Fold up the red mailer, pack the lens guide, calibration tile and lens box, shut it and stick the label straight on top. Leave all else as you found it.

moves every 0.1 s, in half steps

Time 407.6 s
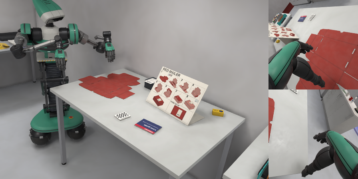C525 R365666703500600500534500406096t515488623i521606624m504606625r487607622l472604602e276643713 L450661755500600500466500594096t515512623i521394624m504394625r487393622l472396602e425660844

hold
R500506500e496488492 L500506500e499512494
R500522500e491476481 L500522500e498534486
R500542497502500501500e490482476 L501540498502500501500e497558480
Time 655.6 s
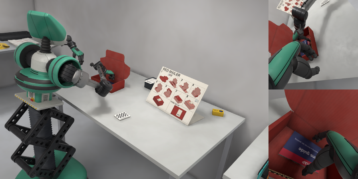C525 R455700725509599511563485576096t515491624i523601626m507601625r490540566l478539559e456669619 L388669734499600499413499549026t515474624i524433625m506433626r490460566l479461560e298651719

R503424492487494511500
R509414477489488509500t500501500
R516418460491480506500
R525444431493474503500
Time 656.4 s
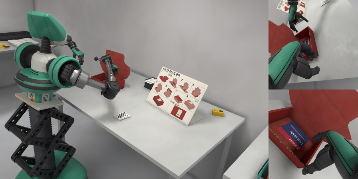C525 R464681698502600504535495593094t515492624i523601626m507601625r490540566l478539560e470662597 L388670734499600499413499549026t515474624i524433625m506433626r490460566l479461560e298651719

R533498393497468500500
R533498393497468500500
R534500391499468502500
R534500391499468502500
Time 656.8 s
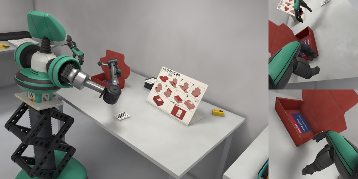C525 R470681675502600504513496599094t515492624i523601626m507601625r490540566l478539559e474657572 L388670734499600499413499549026t515474624i524433625m506433626r490460566l479461560e298651719

R534498391497468500500
R534498391496466502500
R531500392496466502500
R533500393499468502500
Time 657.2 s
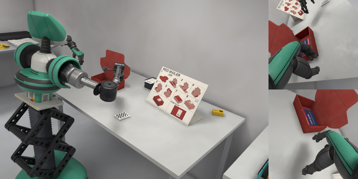C525 R476681653501600502488498599094t515492624i523601626m507601625r490540566l478539559e470641548 L388670734499600499413499549026t515474624i524433625m506433626r490460566l479461560e298651719

R533498393499468502500e457368422
R535496392497468500500
R535496392499470502500
R534498391499468502500
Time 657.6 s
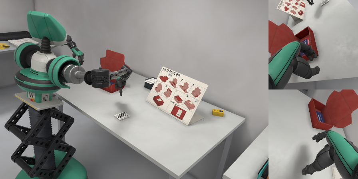C525 R483680630500600502466498594094t515492624i523601626m507601625r490540566l478539560e461617535 L388670734499600499413499549026t515474624i524433625m506433626r490460566l479461560e298651719

R537498391497468500500
R537500391497468500500
R533502393497468500500
R528512407497472500500
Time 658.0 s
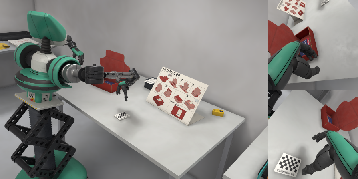C525 R489679608500600501446499584094t515492624i523601626m507601625r490540566l478539560e453611530 L388670734499600499413499549026t515474624i524433625m506433626r490460566l479461560e298651719

R524526426497478500500
R514552456497488500500
R506568482
R501564496
